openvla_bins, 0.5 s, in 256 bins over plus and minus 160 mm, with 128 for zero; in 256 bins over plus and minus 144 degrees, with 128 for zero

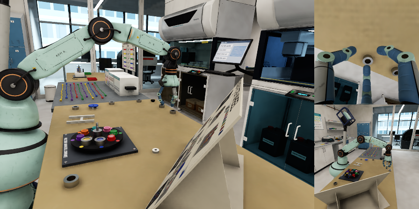R 64 -11 983, -4 96 27, -43 -26 87, 49, tips 0 -33 147, 28 16 147, -28 16 146. Base. Camera 328, 4 -96 -27

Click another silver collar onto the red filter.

148 125 164 128 128 128 87 128 128 128 128 128 128 128 128 128 128 128 128
